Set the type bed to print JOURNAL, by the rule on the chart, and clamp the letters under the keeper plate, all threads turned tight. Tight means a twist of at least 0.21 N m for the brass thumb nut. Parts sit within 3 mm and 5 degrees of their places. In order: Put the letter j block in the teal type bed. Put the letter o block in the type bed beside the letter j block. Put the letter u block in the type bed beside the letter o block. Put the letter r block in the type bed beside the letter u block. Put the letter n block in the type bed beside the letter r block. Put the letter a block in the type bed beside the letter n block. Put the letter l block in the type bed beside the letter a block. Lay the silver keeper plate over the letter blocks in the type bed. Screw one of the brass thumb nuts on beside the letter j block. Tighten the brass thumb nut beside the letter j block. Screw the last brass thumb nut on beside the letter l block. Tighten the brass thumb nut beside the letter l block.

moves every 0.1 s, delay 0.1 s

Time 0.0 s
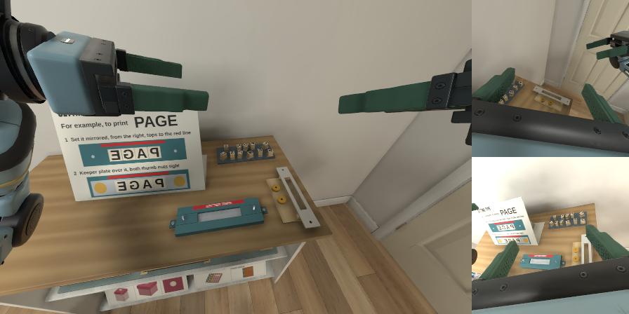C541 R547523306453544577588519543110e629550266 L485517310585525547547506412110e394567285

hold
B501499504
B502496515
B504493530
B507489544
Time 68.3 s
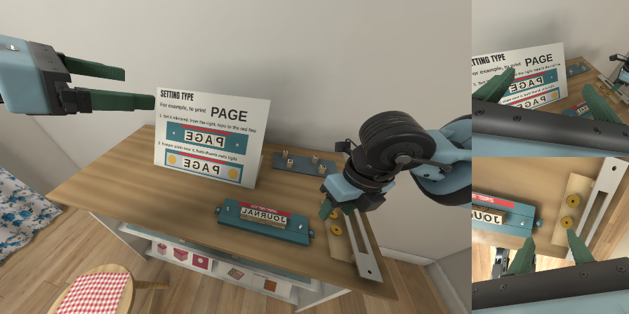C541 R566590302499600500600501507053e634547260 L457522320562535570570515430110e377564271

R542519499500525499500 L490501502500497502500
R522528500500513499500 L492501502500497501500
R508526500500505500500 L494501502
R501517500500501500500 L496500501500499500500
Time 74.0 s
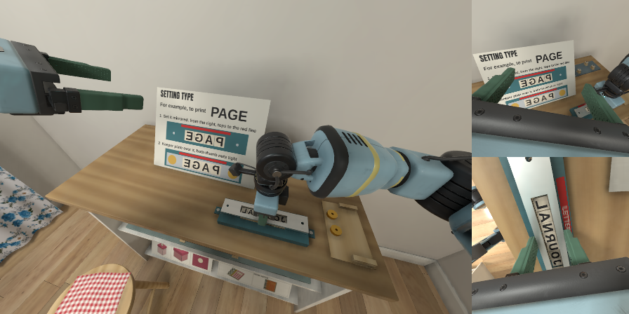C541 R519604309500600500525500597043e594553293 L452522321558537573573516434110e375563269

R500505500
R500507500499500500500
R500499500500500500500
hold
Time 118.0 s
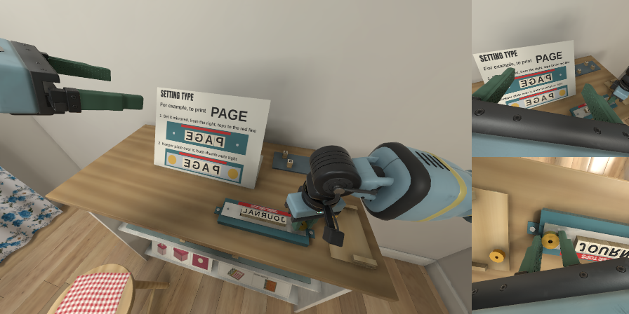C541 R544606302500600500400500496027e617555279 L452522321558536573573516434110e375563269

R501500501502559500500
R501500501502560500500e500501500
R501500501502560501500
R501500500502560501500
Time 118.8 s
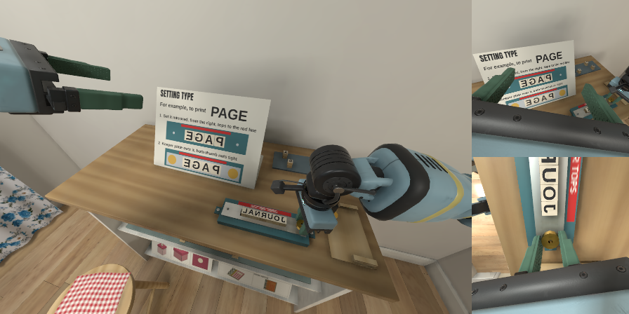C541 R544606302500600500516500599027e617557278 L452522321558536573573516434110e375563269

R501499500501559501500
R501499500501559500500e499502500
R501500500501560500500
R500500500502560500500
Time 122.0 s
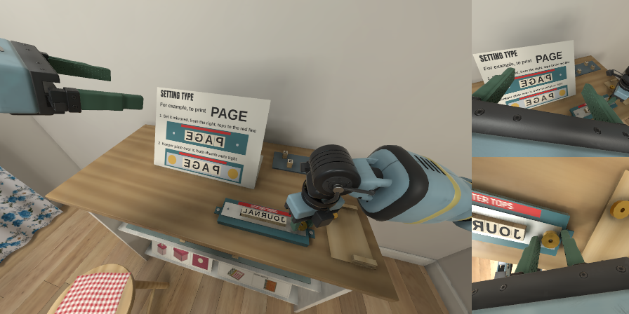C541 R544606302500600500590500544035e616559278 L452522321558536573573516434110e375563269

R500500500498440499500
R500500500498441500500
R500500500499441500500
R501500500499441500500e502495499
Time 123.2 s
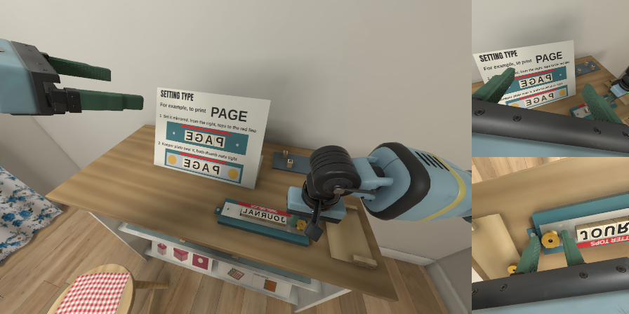C541 R545606302500600501401500513035e617555278 L453522322558536573573516434110e375563269

R500500500499441499500
R500500500499443499500e500494501
R500500500499453499500
R500500500499468500488
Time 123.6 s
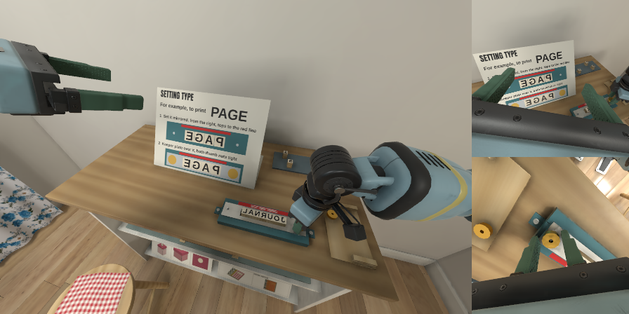C541 R545606302500600500426500432035e617554278 L452522321558536573573516434110e375563269

R500500500500494500500
R500500500501519500500
R500500500501540500500
R500500500501553500500
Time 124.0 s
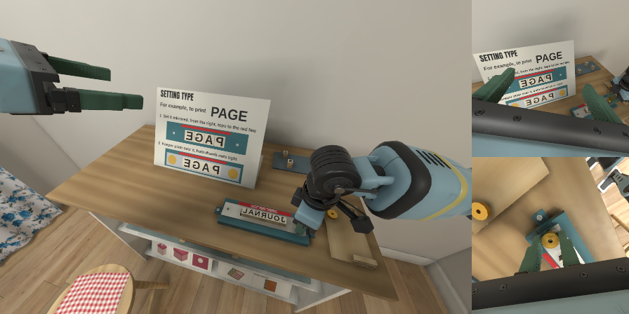C541 R544606302500600500436500423027e617554279 L452522321558536573573516434110e375563269

R500500500501558501500e500500500
R500500500502559501500
R501500501502560500500
R501500501501560501500
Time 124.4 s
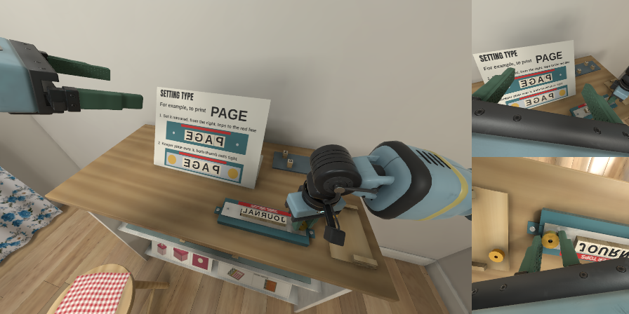C541 R544606302500600500400500495027e617554279 L453522321558536573573516434110e375563270

R501500501502560501500
R501500501502559500500e499501500
R501500500502559500500
R501500500502560501500
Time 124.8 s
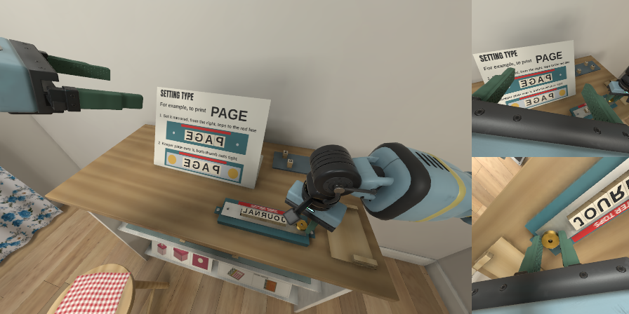C541 R544606302500600500433500574027e617556279 L453522321558536573573516434110e375563270

R501500500502560501500e501502499
R501500500501560501500
R501500500501559500500
R501499500502559500500
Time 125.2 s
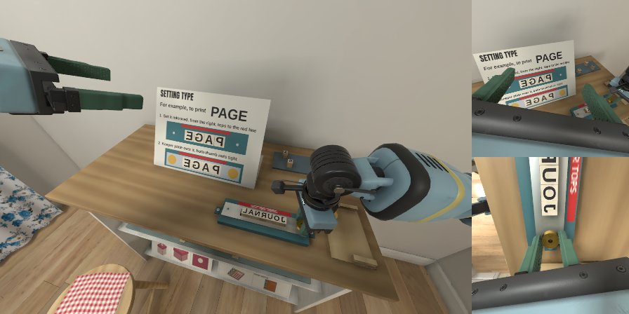C541 R544606302500600500526500597027e617558278 L452522321558536573573516434110e375563269

R501499500502560500500e499502500
R500500500502560500500
R500500500501559500500
R500500500501559501500e500504499
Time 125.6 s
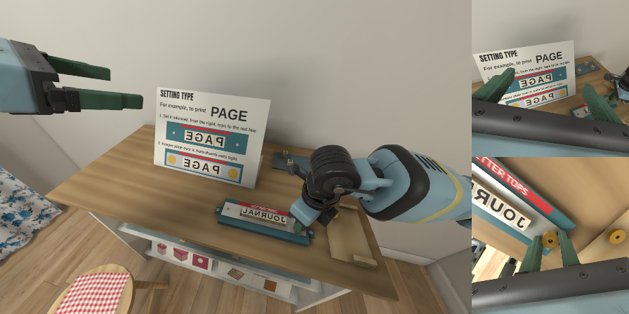C541 R544606302500600500586500551027e617559278 L452522321558536573573516434110e375563269

R500500500502560501500
R500500500502560501500
R500500500501559501500e499502500
R500500500501559501500
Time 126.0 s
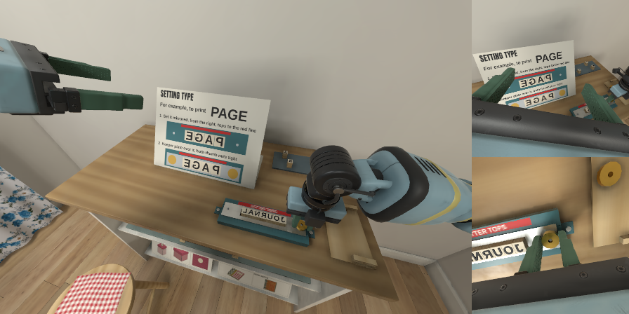C541 R545607302500600501589500455027e616562278 L453522321558536573573516434110e375563269

R500500500501559501500
R500499500501557501500
R500499500501548500500
R500499500501535500500e500500500
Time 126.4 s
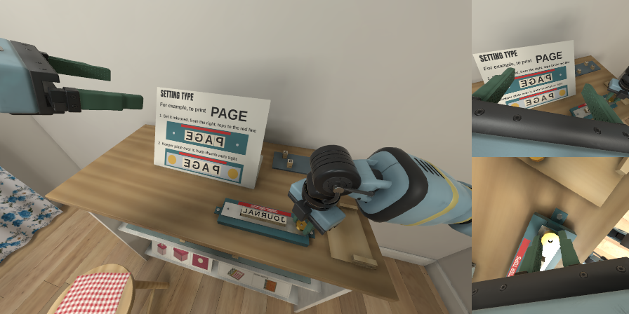C541 R545607302500600500534500406027e616563277 L452522321558537573573516434110e375563269

R500499500501518500500
R500500500501506500500
hold
hold
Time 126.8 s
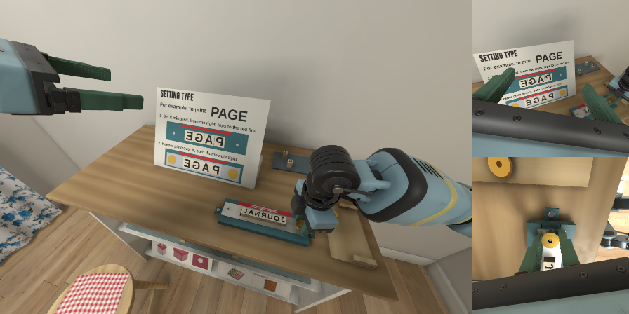C541 R545607302500600500502500400027e616564278 L453522321558536573573516434110e375563269

hold
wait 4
R500501500500487500510
R500501500500473500508
R500500500499459500500
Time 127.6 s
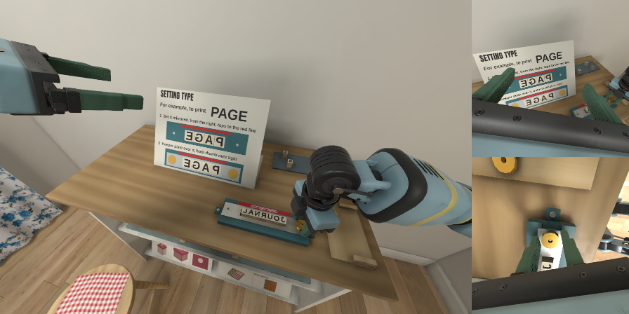C541 R545607302500600500521500402035e616564277 L452522321558536573573516434110e375563269

R500499500499447499500
R500500500499442499500
R500500500499441499500e501493501
R500500500499441499500
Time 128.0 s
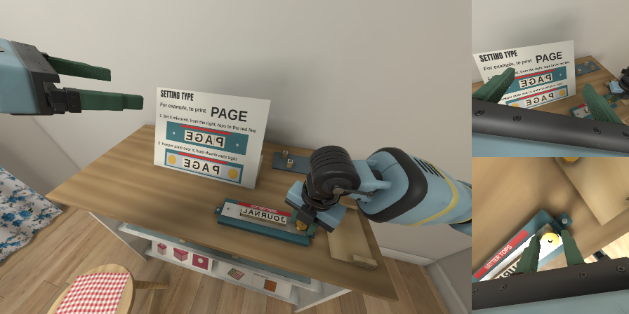C541 R545607302500600500580500440035e616563278 L452522321558536573573516434110e375563269

R500500500499440500500
R500501500498440500500
R500500500498441499500
R500500500499441499500e501493501
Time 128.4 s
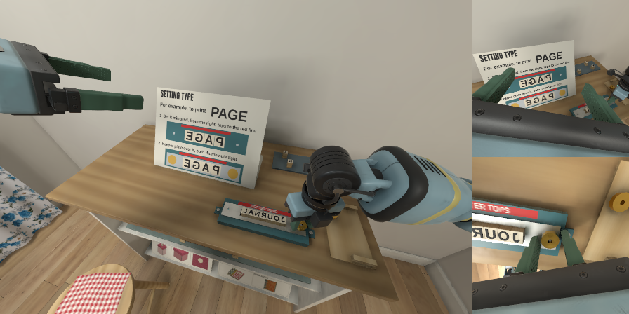C541 R545607302500600500597500524035e616561278 L452522321558536573573516434110e375563269

R500500500499441500500
R500500500499441500500
R501500500499440499500
R501500500499440499500
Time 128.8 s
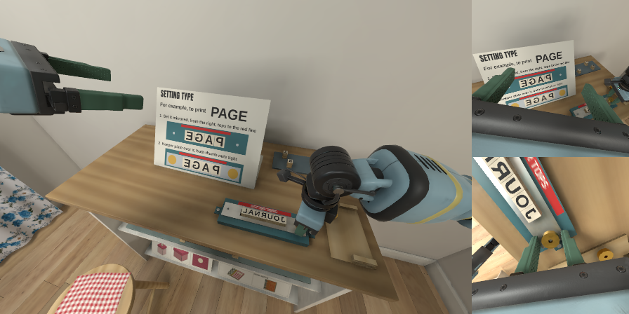C541 R544607302500600500543500590035e617558278 L452522321558537573573516434110e375563269

R500500500499441499500
R500500500498441499500e501494501
R500500500498440499500
R500499500499441500500
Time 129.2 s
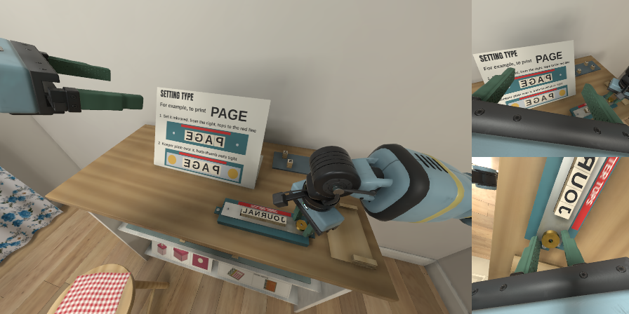C541 R545607302501600500457500590035e617557278 L452522321558536573573516434110e375563269

R500500500499441500500
R500500500498441499500
R500500500498440499500e500494501
R500500500499440499500
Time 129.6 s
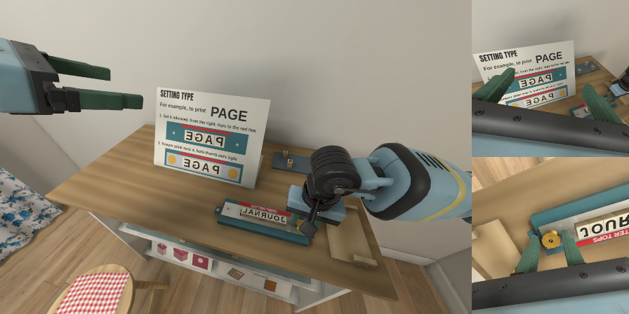C541 R545607302500600500403500524035e617556278 L452522321558536573573516434110e375563269

R500500500499441499500
R500500500498441499500
R500500500498443499500
R500500500499453500500
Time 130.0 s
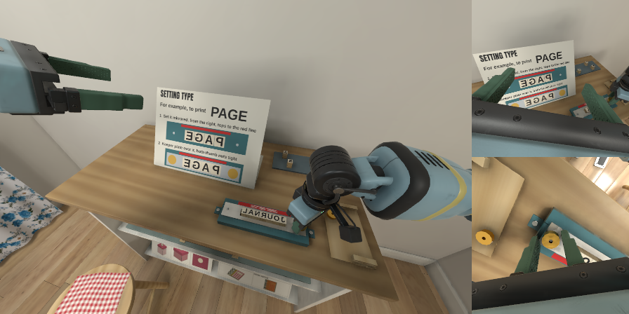C541 R545607302500600500420500440035e617554279 L453522321558536573573516434110e375563269

R500500500500468500488
R500500500500494500500e501496500
R500500500500519500500
R500500500501540500500
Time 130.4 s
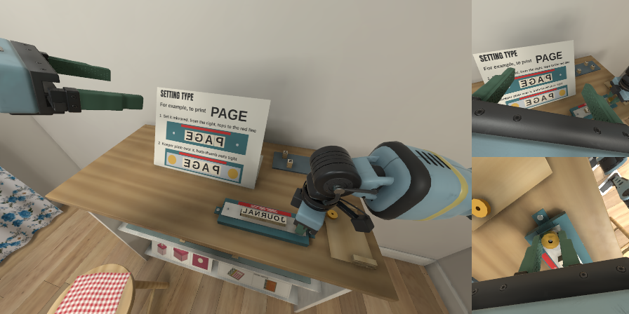C541 R544607302500600500441500419027e617553279 L452522321558536573573516434110e375563269

R500500500501553500500
R500500500502558501500
R500500501502559501500e501501499
R501500501502560501500
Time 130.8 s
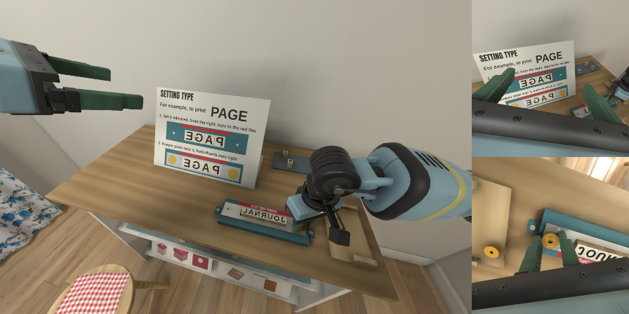C541 R544607302500600500401500483027e617555278 L452522321558536573573516434110e375563269

R501500501501560501500
R501500501501560501500
R501500501501559500500e501500500
R501500501502559500500
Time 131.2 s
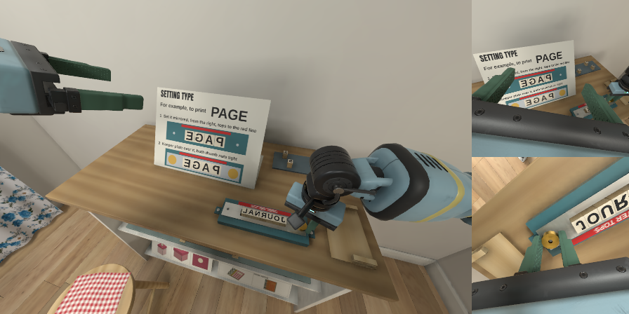C541 R544607302500600500425500566027e617556278 L453522321558536573573516434110e375563269

R501500500502560500500
R501500500502560500500
R501500500502559501500
R501500500502559501500e500502499
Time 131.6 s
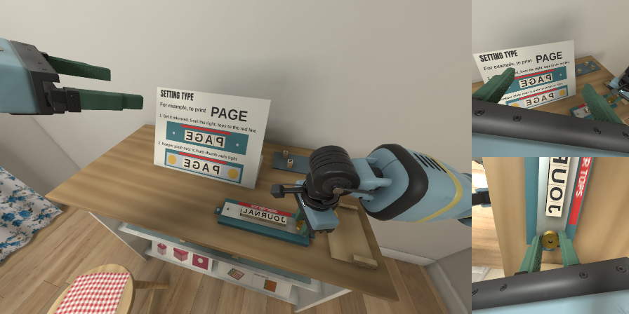C541 R544607302500600500504500600027e617557278 L452522321558537573573516434110e375563269

R501500500502560500500
R501500500501560500500
R501500500501559500500
R501500500502559500500e500502500
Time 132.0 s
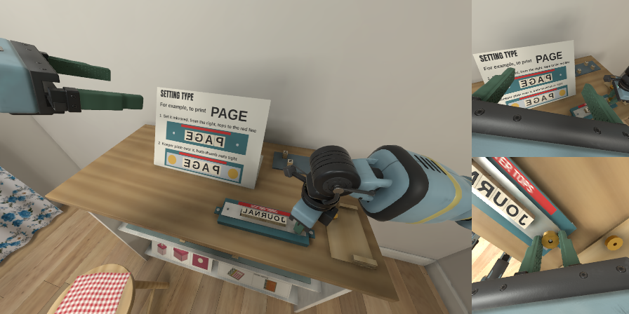C541 R544607302500600500580500560027e617559278 L453522321558536573573516434110e375563269

R501500500502560500500
R500500500501560500500
R500500500501559501500
R500500500502559501500e500502499
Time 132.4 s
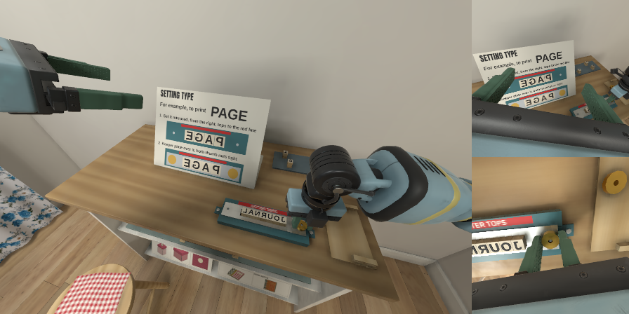C541 R545607302500600500594500466027e616561278 L452522321558537573573516434110e375563269

R500500500502560501500
R500500500501560501500
R500500500501557501500
R500500500501547501500e501502499
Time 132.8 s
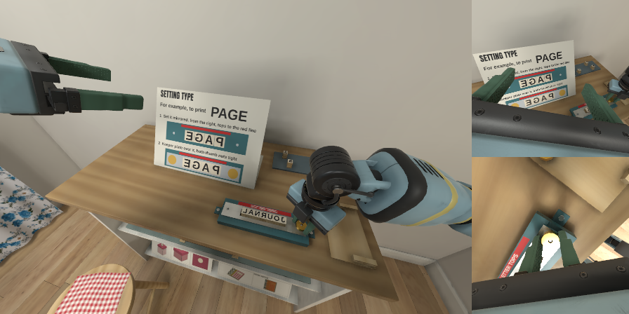C541 R545607302500600500543500410027e616563278 L453522321558536573573516434110e375563269

R500500500501534500500
R500500500501518500500
R499500500501506500500
hold
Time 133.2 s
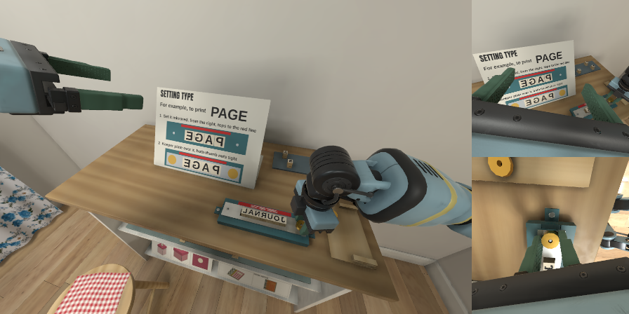C541 R545607302500600500503500400027e616564277 L452522321558537573573516434110e375563269

hold
R500500500500500500510
R500500500500500500508
hold
hold
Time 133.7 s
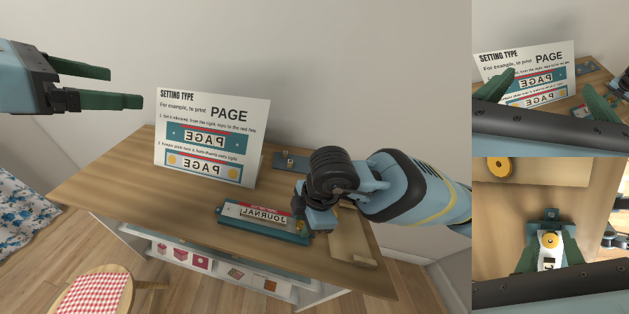C541 R545607302501600500502500400036e616564278 L452522321558536573573516434110e375563269

R500500500500498500500
R500500500500488500500
R500500500500475500500
R500500500499459500500
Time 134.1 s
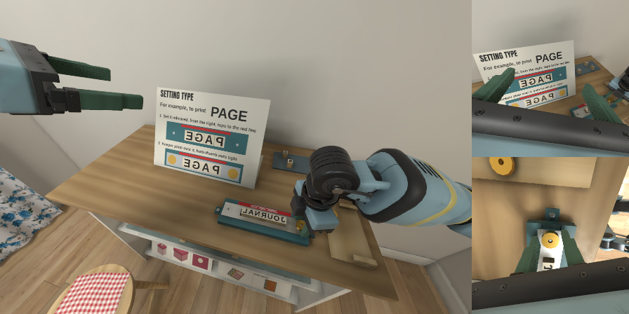C541 R545607302500600500515500401035e616563277 L452522321558536573573516434110e375563269

R500500500499447499500
R500500500499442499500
R500500500499440499500e501493501
R500500500498440499500
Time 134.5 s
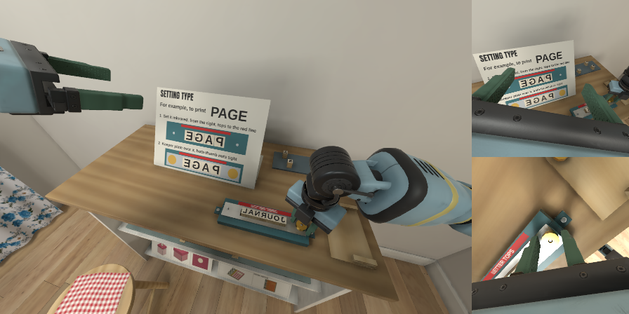C541 R545607302500600500580500440035e616562278 L453522321558536573573516434110e375563269

R500500500498441499500
R500500500498441500500
R500500500499440500500
R500500500499441500500e502493500
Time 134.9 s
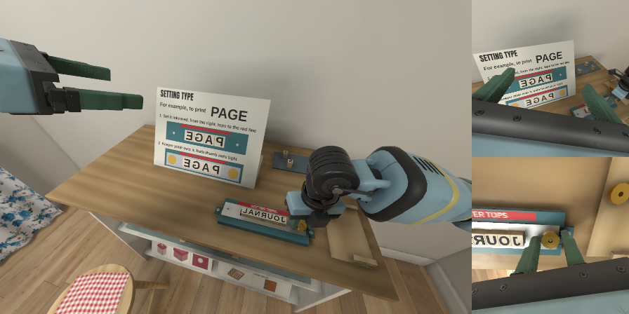C541 R545607302500600500597500524035e616560278 L452522321558537573573516434110e375563269

R500500500499441499500
R501500500499441499500
R500500500499440499500
R500500500498440499500
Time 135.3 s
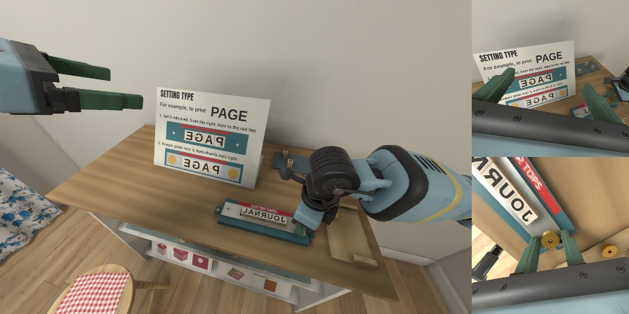C541 R545607302500600500552499585035e617558278 L452522321558536573573516434110e375563269

R500500500498441500500
R500500500498441500500e501494500
R500500500499441499500
R500500500499441499500
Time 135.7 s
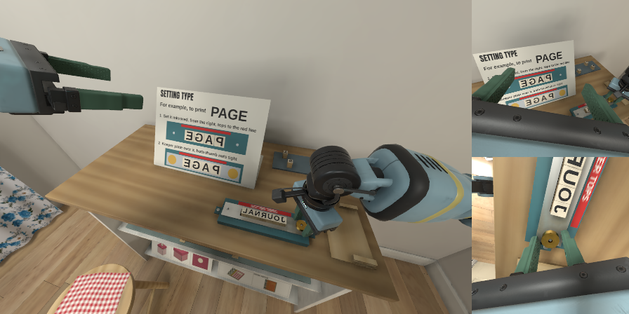C541 R545607302500600500467500594035e617557278 L453522321558537573573516434110e375563269

R500500500499442500500
R501500500499453500500
R501500500499466499485
R500500500499481499500
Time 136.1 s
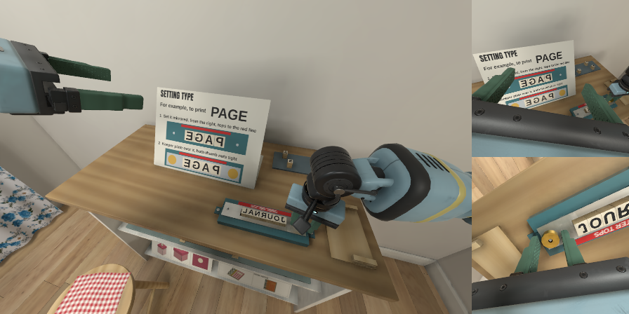C541 R545607302500600501409500541035e617556278 L453522321558536573573516434110e375563269

hold
hold
R500500499500503500493
R500500499500513500504e499497501
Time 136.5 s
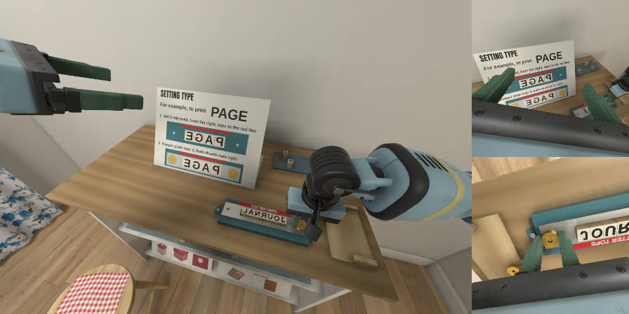C541 R545607302500600500403500525027e617556278 L452522321558536573573516434110e375563269

R500500499500525500500
R500500499501540501500
R500500499501552501500
R500500499501558501500
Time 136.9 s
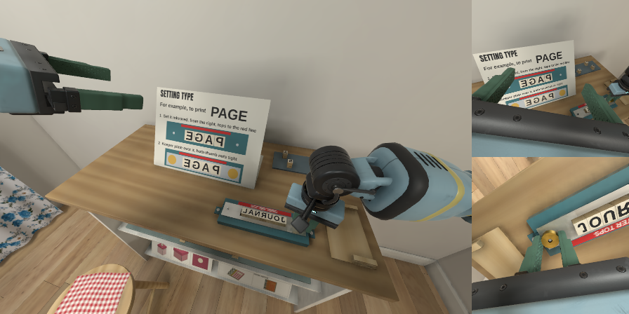C541 R545607302500600500418500557027e617556278 L452522321558537573573516434110e375563269

R500500499502559501500e500502499
R500500500502559501500
R500500500502560501500
R500500500502560500500e500503500
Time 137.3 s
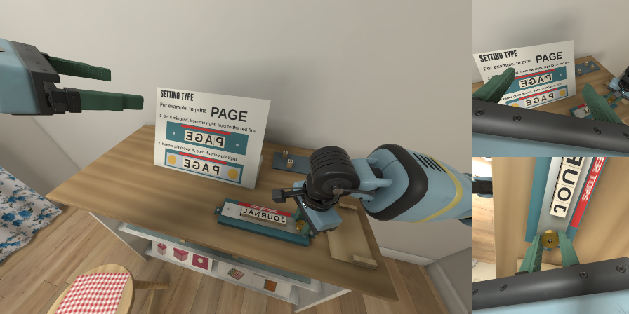C541 R545607302500600500501500600027e617558278 L453522322558536573573516434110e375564269

R500500500502559500500
R500500500502559500500
R500500500502559500500
R500500501502559500500e500502500
